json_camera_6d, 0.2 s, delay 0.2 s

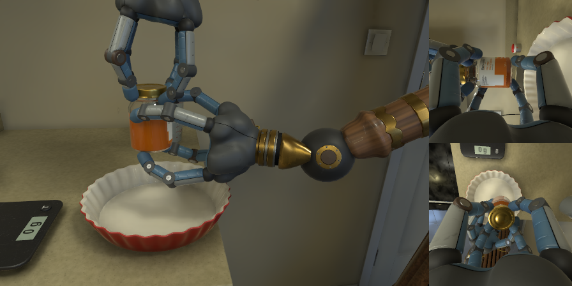R -109 -87 505, -20 93 32, 55 -16 82, 53, tips 0 -34 178, 37 1 178, 0 39 179, -36 1 179. L -103 -14 531, -96 -11 24, 18 42 89, 86, tips 0 44 179, 65 0 179, 0 -62 179, -42 0 179. Camera 1229, 2 -94 -35
{"right": {"position": [-0.109, -0.087, 0.505], "rotation": [-0.811, -0.338, 0.478, 0.550, -0.160, 0.820], "gripper": 0.053, "thumb": [0.000, -0.034, 0.178], "index": [0.037, 0.001, 0.178], "middle": [0.000, 0.039, 0.179], "ring": [-0.036, 0.001, 0.179]}, "left": {"position": [-0.103, -0.014, 0.531], "rotation": [0.204, -0.899, 0.387, 0.175, 0.422, 0.889], "gripper": 0.086, "thumb": [0.000, 0.044, 0.179], "index": [0.065, 0.000, 0.179], "middle": [0.000, -0.062, 0.179], "ring": [-0.042, 0.000, 0.179]}}

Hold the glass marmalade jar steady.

{"right": {"position": [-0.109, -0.088, 0.505], "rotation": [-0.811, -0.339, 0.477, 0.550, -0.161, 0.820], "gripper": 0.038, "thumb": [0.000, -0.006, 0.163], "index": [-0.004, 0.000, 0.154], "middle": [0.001, -0.006, 0.152], "ring": [0.006, 0.002, 0.152]}, "left": {"position": [-0.102, -0.016, 0.531], "rotation": [0.202, -0.900, 0.386, 0.176, 0.421, 0.890], "gripper": 0.047, "thumb": [0.000, 0.013, 0.164], "index": [0.019, -0.002, 0.164], "middle": [0.002, -0.017, 0.163], "ring": [-0.002, 0.000, 0.157]}}
